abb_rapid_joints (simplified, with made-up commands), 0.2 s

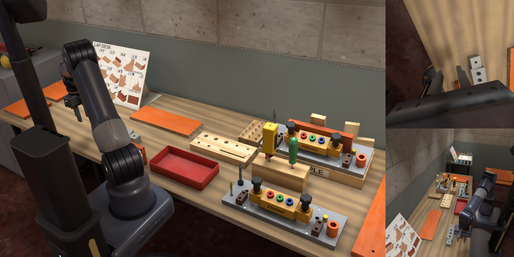R joints -66 43 68 0 69 156, 277 485 131, 0 0 -100, 100 -1 0, 34. Torso joints 440. Base. Camera -489 -734 899, 65 52 -55, 58 -81 -9
MoveAbsJ [-65.8,42.7,68.2,-0.1,68.8,156.4], v10, fine, tool0;
g_MoveTo 34.2;
Set_torso [440.2];
Set_base [0.0,0.0,0.0];

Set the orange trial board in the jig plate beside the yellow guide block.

MoveAbsJ [-65.8,42.8,68.1,-0.1,68.8,156.4], v300, fine, tool0;
Set_base [-0.1,-54.9,0.0];
